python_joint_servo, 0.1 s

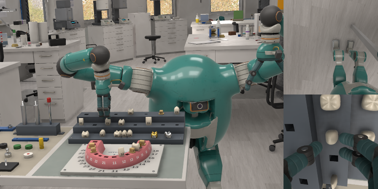R joints 135 115 -81 123 122 -108 51, 335 -376 95, -18 3 -98, 97 -17 -18, 22, tips 0 -20 146, 12 19 147, -12 19 147. L joints 140 70 -67 89 -66 115 -32, 499 199 208, 0 0 -100, 0 -100 0, 126, tips 0 75 145, 12 -74 147, -12 -74 147. Torso joints 314. Base. Camera 1867 -270 510, -97 2 -22, 3 100 -4
right.servo_j([2.361, 2.009, -1.414, 2.138, 2.125, -1.893, 0.886])
right.gripper.move(0.022)
right.move_thumb(0.000, -0.020, 0.146)
right.move_index(0.012, 0.019, 0.147)
right.move_middle(-0.012, 0.019, 0.147)
left.servo_j([2.441, 1.216, -1.169, 1.557, -1.155, 2.014, -0.557])
left.gripper.move(0.126)
left.move_thumb(0.000, 0.075, 0.145)
left.move_index(0.012, -0.074, 0.147)
left.move_middle(-0.012, -0.074, 0.147)
torso.move(0.314)
base.move(0.000, 0.000, 0.000)

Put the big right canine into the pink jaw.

right.servo_j([2.359, 2.015, -1.413, 2.140, 2.129, -1.894, 0.882])
right.move_index(0.012, 0.019, 0.146)
right.move_middle(-0.012, 0.020, 0.147)
